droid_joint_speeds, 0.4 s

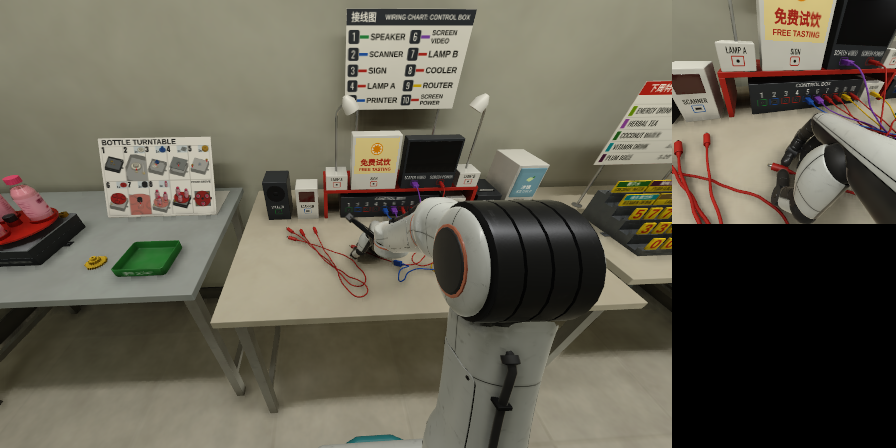R joints 1 14 119 -93 -3 137, 702 44 -2, 28 43 -86, 84 -54 0, 0, tips 25 51 154, 26 80 157, 9 62 93, -14 58 83, -31 58 75. Torso joints 341. Base. Head -3 37. Camera 28 152 622, 80 -4 -60, -5 -100 0

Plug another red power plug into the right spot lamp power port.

[0.01, -0.10, 0.03, 0.03, 0.05, -0.05, 1.00, 0.000, 0.000, 0.000, 0.000, 0.000, 0.000, 0.000, 0.000, 0.000, 0.000, 0.000, 0.000, 0.000, 0.000, 0.000, 0.000, 0.000, 0.000, 0.000, 0.00, 0.00]
